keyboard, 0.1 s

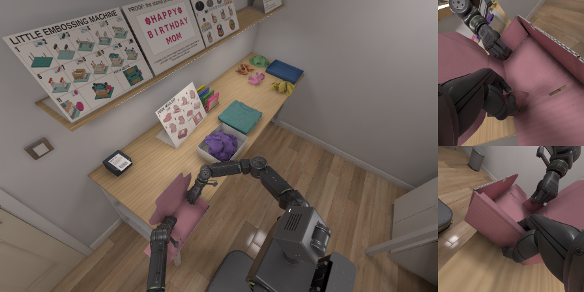R -4 1149 514, -2 100 -3, -54 -3 -84, 17, tips 13 27 103, 18 56 104, 4 56 104, -10 56 101, -23 58 92. L -122 1126 352, -17 98 6, -35 0 -94, 0, tips 15 -34 90, 16 -46 92, 5 -38 53, -9 -36 47, -18 -35 43. Base. Camera 1169, 9 77 63, 99 -12 0

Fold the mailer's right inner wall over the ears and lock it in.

R> r1 q1 x16 thumb 1 1 0 index -1 -1 0 middle 0 -1 1
